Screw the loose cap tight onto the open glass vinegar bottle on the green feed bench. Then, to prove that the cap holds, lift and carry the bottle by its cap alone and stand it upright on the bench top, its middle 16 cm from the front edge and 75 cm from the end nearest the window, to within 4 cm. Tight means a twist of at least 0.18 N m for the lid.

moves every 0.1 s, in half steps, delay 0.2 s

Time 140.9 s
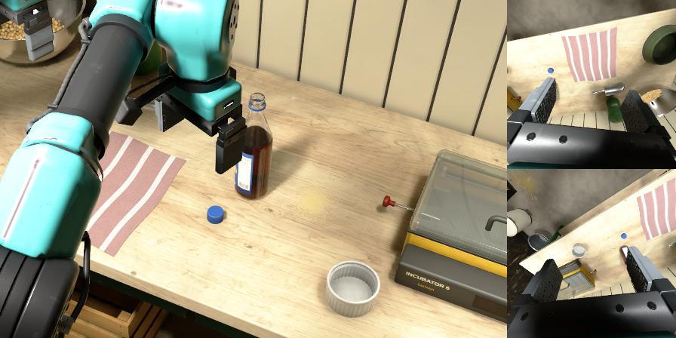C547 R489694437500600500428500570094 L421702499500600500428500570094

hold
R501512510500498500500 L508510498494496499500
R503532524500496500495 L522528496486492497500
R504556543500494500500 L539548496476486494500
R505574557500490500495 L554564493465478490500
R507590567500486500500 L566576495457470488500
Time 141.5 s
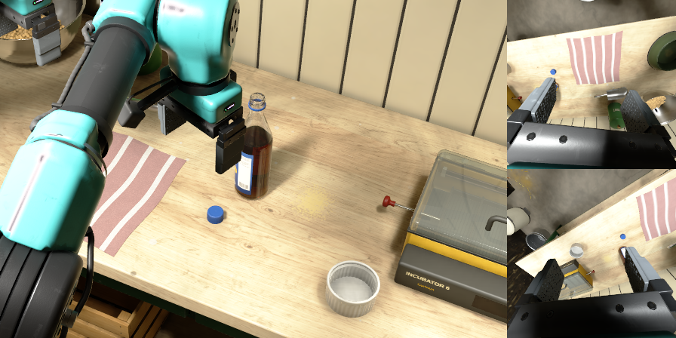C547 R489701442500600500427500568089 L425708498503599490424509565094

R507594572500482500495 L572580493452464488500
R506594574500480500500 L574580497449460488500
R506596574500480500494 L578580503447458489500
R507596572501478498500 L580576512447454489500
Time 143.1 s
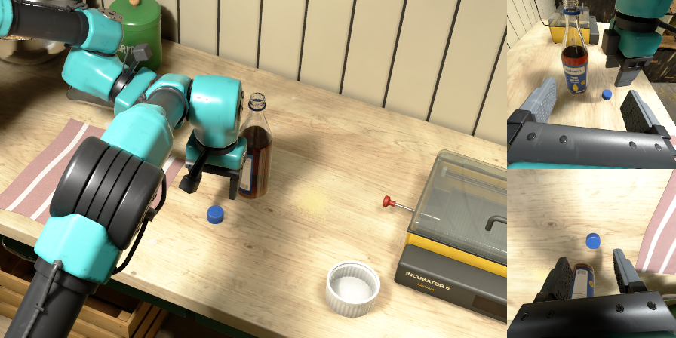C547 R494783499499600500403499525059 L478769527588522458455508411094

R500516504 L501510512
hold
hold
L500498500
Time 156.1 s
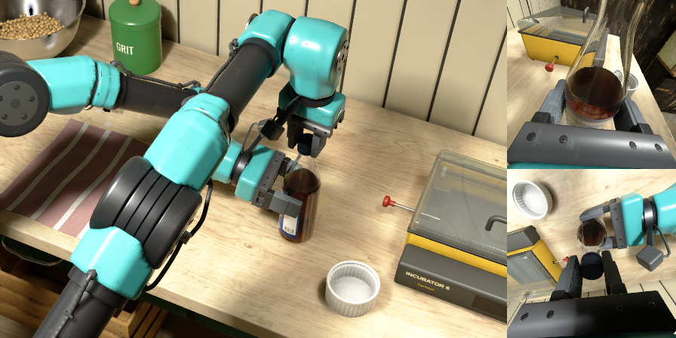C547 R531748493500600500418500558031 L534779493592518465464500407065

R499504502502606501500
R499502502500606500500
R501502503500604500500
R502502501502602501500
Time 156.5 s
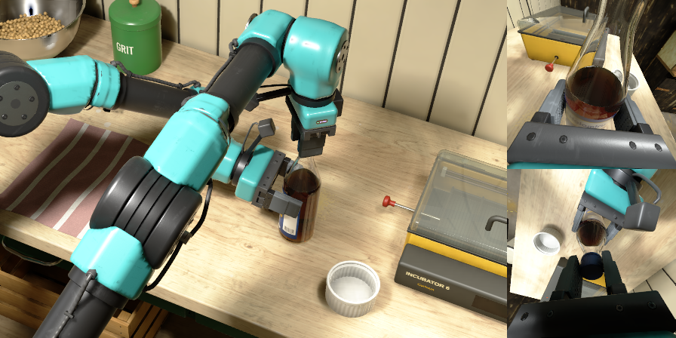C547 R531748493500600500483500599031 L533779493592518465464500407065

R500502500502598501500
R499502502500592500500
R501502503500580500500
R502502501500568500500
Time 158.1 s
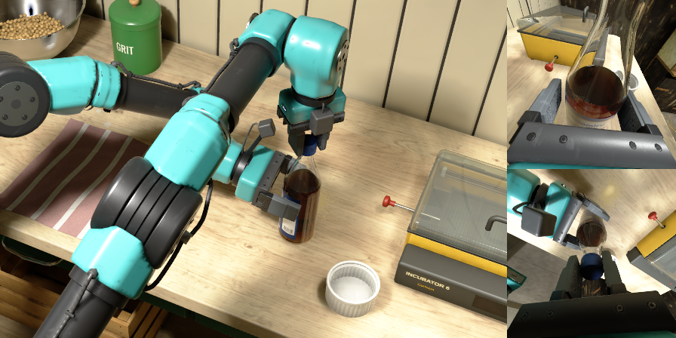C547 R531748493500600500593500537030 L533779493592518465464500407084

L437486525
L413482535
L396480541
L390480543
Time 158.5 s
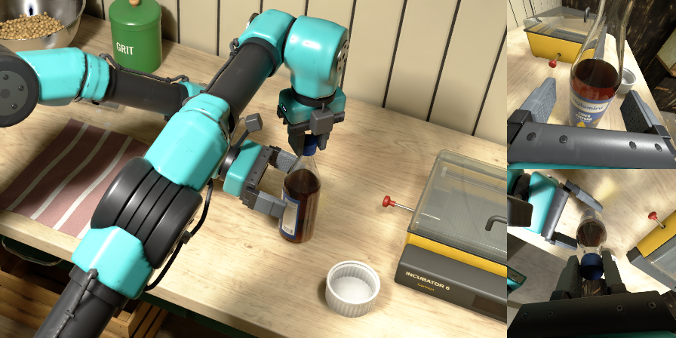C547 R531748493500600500593500537030 L523777496592518465465500406094

R499490502500498500500 L388480544
R499476502 L390480543
R500456500 L391480541
R501446498501498498500 L397480540
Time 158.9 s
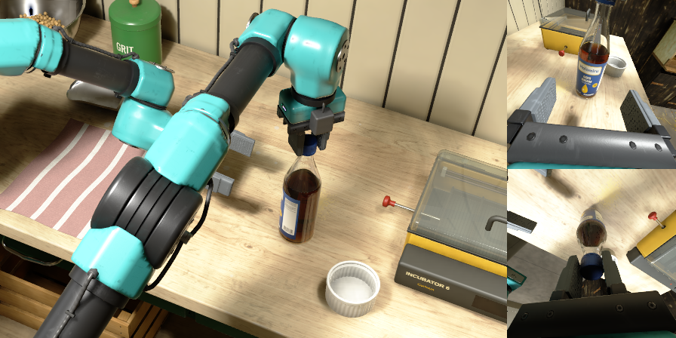C547 R531748494500600499593500537030 L502773504592518465465500406094

R501452498 L413484535
R498456499 L436488526
R498470499 L465494515
R498484499 L486496504
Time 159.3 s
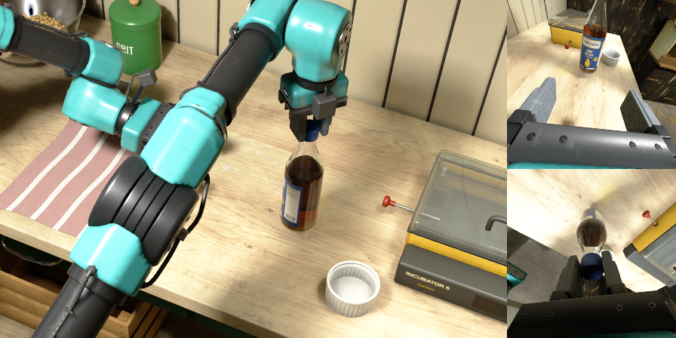C547 R531739494501600500592499539030 L481769513592518465465500406094

hold
L500500500
hold
hold
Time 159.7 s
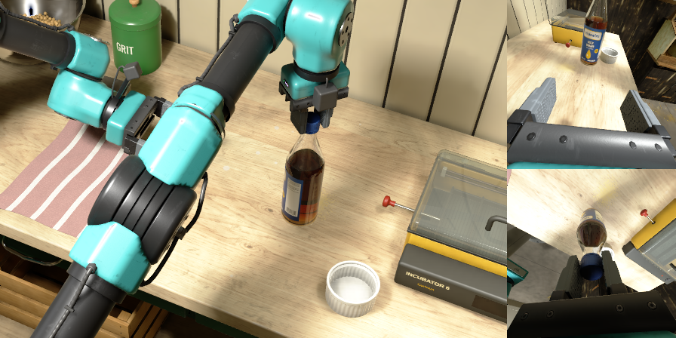C547 R531736494500600500592500539030 L476768514592518465464500407094

R488494501
R471494503
R451494506
R435496506
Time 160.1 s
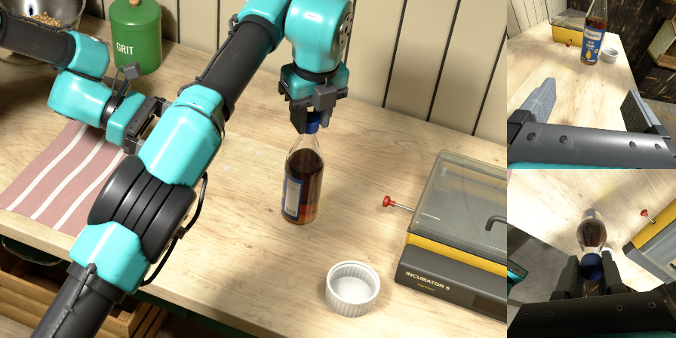C547 R530736494501600500592500539030 L476768514592518465464500407094

R421494507
R412494507
R411500509
R414506508
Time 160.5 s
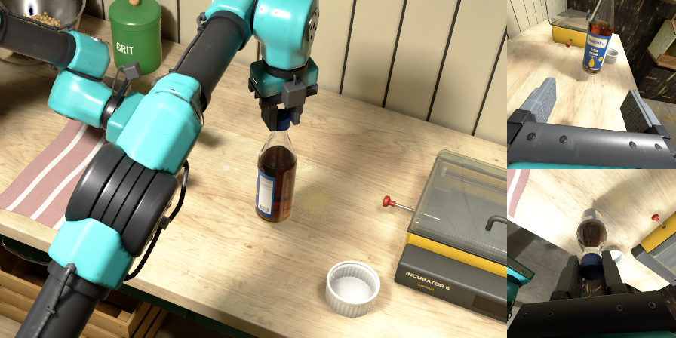C547 R517736495501600500592499539030 L476768514592518465464500407094

R424520506
R445534504
R467538502
R483532502
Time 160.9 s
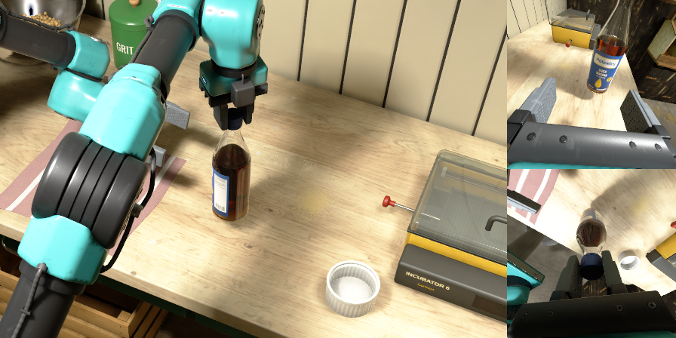C547 R498738497501600500592499539030 L476768514592518465464500407094

R496522500
R500518500
R500510500
hold
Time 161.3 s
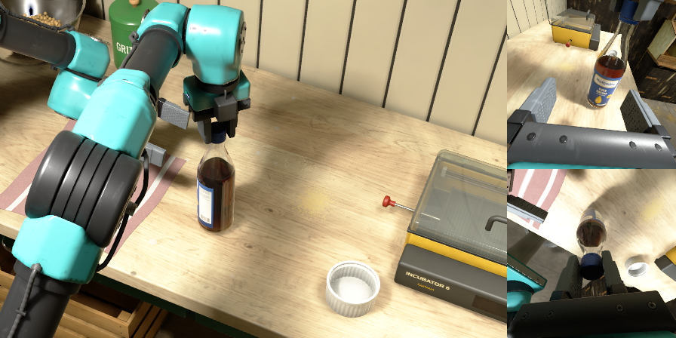C547 R494747497501600500592500539030 L476768514592518465464500407094

hold
R500502500499500502519
R500496500500500500530
R500478500500500500500
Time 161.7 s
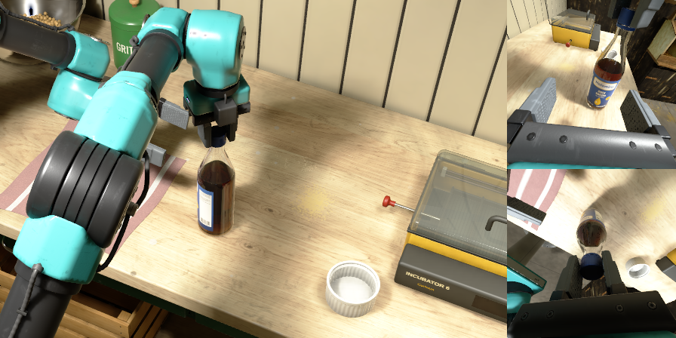C547 R494748497501600500592500538030 L476768514592518465464500407094

R498456499500500500533
R497434494
R492418485
R483420468
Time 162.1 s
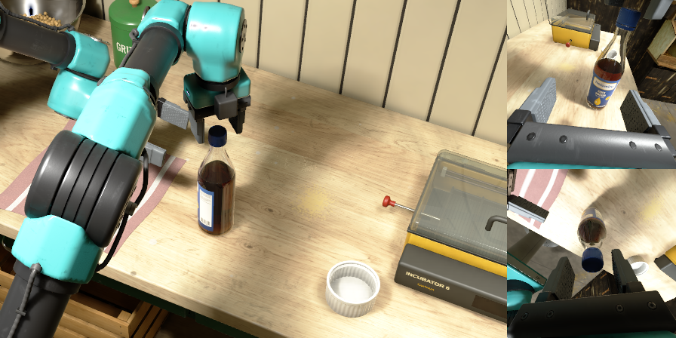C547 R494742497500600500592500539064 L476768514592518465464500407094

R476432455
R476452455
R483474468
R489488483
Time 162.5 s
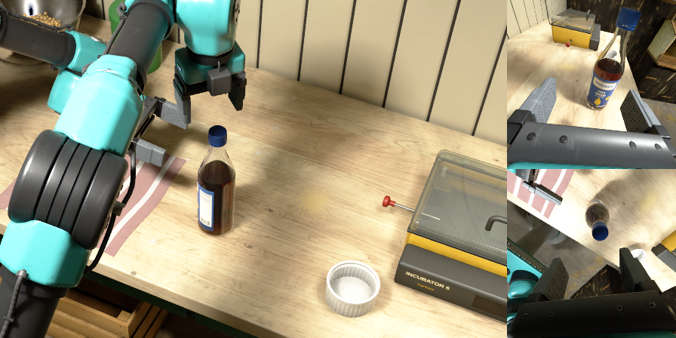C547 R490725489500600500592500538075 L476768514592518465464500407094

R497496494
hold
hold
hold
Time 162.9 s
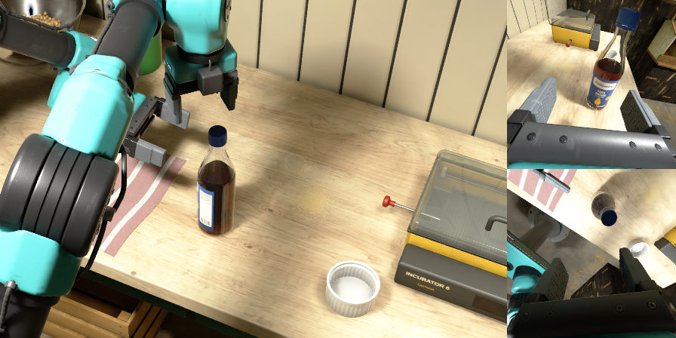C547 R488723486500600500592500539075 L476768514592518465464500407094

R500500500
hold
hold
hold
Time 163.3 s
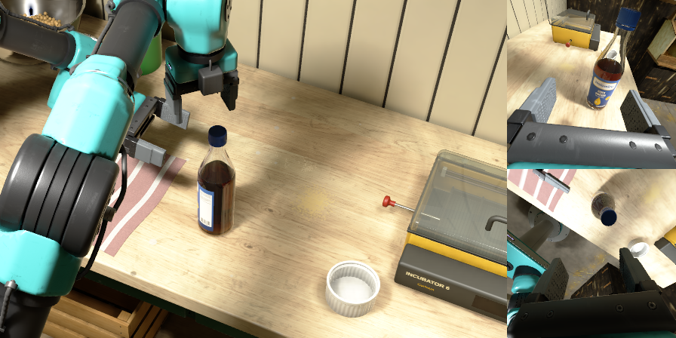C547 R488723486500600500592500538075 L476768514592518465464500407094

hold
hold
hold
hold
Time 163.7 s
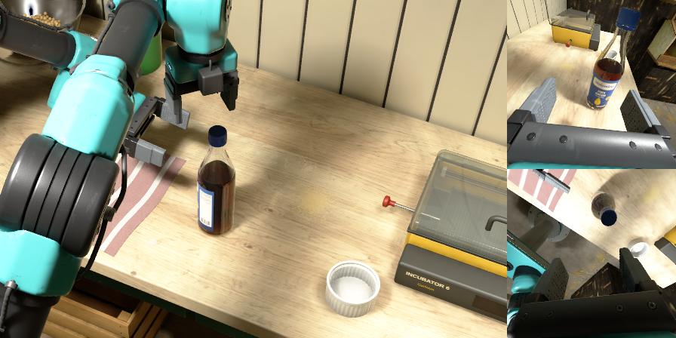C547 R488723486500600500592500538075 L476768514592518465464500407094

done
